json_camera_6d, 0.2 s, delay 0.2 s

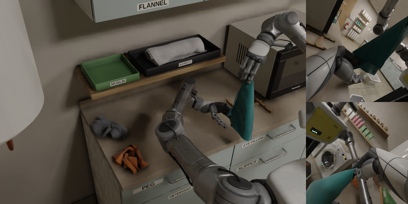R 357 -89 1191, -36 85 39, -47 19 -86, 0, tips 19 54 131, 28 60 137, 7 55 135, -11 52 132. L 329 91 1358, 43 74 -51, -90 28 -35, 33, tips 15 -27 134, 24 -75 135, 6 -77 135, -11 -77 131. Base. Camera 996, -1 -80 -61
{"right": {"position": [0.357, -0.089, 1.191], "rotation": [0.806, 0.490, -0.331, -0.470, 0.192, -0.861], "gripper": 0.000, "thumb": [0.019, 0.054, 0.131], "index": [0.028, 0.060, 0.137], "middle": [0.007, 0.055, 0.135], "ring": [-0.011, 0.052, 0.132]}, "left": {"position": [0.329, 0.091, 1.358], "rotation": [0.118, -0.609, -0.784, -0.895, 0.276, -0.350], "gripper": 0.033, "thumb": [0.015, -0.027, 0.134], "index": [0.024, -0.075, 0.135], "middle": [0.006, -0.077, 0.135], "ring": [-0.011, -0.077, 0.131]}, "base": [0.000, 0.000, 0.000]}

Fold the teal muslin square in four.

{"right": {"position": [0.357, -0.089, 1.191], "rotation": [0.807, 0.489, -0.331, -0.470, 0.192, -0.862], "gripper": 0.000, "thumb": [0.022, 0.082, 0.113], "index": [0.020, 0.035, 0.124], "middle": [0.006, 0.045, 0.129], "ring": [-0.011, 0.052, 0.132]}, "left": {"position": [0.331, 0.080, 1.347], "rotation": [0.082, -0.668, -0.739, -0.899, 0.270, -0.344], "gripper": 0.032, "thumb": [0.014, -0.027, 0.134], "index": [0.025, -0.075, 0.135], "middle": [0.006, -0.075, 0.135], "ring": [-0.011, -0.075, 0.131]}, "base": [0.000, 0.000, 0.000]}
